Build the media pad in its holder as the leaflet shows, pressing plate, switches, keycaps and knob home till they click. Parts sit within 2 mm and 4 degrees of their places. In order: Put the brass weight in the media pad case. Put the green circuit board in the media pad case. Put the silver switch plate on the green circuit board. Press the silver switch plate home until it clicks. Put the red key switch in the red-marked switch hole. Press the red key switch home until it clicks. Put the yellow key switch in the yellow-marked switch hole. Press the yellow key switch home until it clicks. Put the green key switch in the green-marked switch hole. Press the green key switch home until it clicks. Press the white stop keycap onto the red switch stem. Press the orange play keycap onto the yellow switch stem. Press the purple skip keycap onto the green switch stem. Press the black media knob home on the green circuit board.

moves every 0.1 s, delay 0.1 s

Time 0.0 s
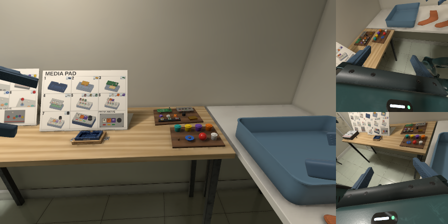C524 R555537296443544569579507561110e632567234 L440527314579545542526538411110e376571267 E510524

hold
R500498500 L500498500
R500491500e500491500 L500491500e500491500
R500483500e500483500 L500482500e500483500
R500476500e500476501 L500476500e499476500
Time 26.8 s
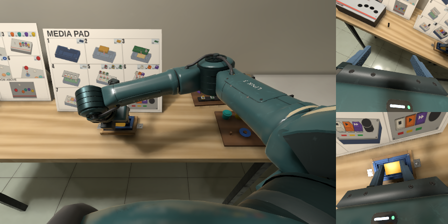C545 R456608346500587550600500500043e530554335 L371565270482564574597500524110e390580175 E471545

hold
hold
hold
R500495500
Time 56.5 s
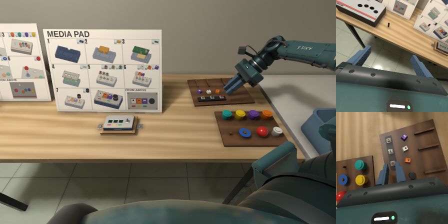C545 R560602382440580495493500600019e606538313 L371565270482564574597500524110e390581175 E471545

hold
R493503500
R487506499501499500500
R487509499
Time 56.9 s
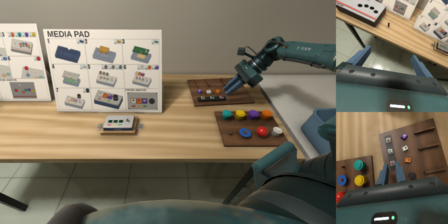C545 R559602382440580496493500600019e606538313 L371565270481564574597500524110e390581175 E471545

R493511499
R497510500
R499507501
R500504500
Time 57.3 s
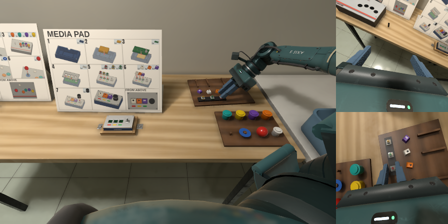C545 R555606382440580496492500600019e605539314 L371565270482564574597500524110e390581175 E471545

hold
R500500500
hold
R500500500500500500481
hold
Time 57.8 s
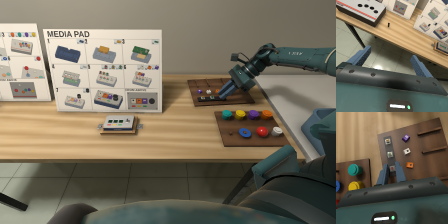C545 R555607382440580496492499600019e604539315 L371565270482564574597500524110e390581175 E471545

hold
R500500500
R500498500
R500491500
R498483500
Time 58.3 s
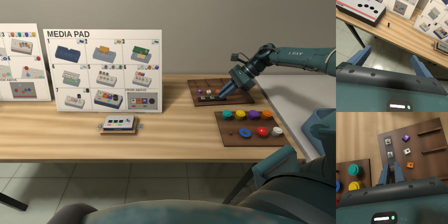C545 R555607382440580496492500600014e605539314 L371565270482564574597500524110e390581175 E471545

R485478495
R470477490
R458483486500501500500
R451490483e498495501
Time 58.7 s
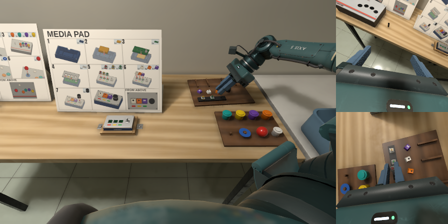C545 R547598379440580496493499600014e606538313 L371565270482564574597500524110e390581175 E471545

R448494482500501500500e494493506
R447495482500501500500e491492509
R448497481
R448498481500502501500
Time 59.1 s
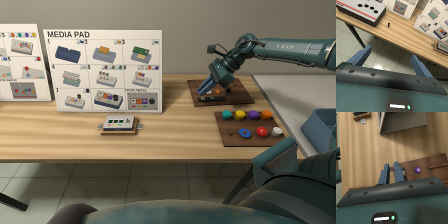C545 R528596372440580497494500600014e604536315 L371565270481564574597500524110e390581175 E471545

R448498482
R448498482
R448499482500501500500e473489520
R448499482e470487520
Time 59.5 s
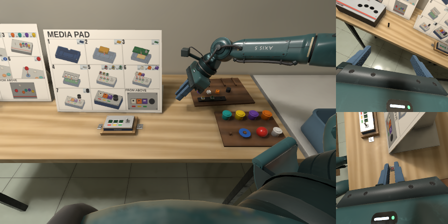C545 R506595364440580498496500600014e597533321 L371565270481564574597500524110e390581175 E471545

R448499482500501500500e465485520
R448500481500502500500
R448500482
R448500482500501501500
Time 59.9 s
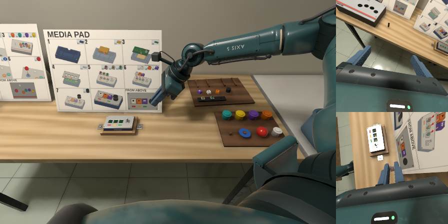C545 R481595355440580499498500600014e578526332 L371565270481564574597500524110e390581174 E471545

R448502482500501501500
R449503483
R451505483501501500500e448486506
R455508484500502500500
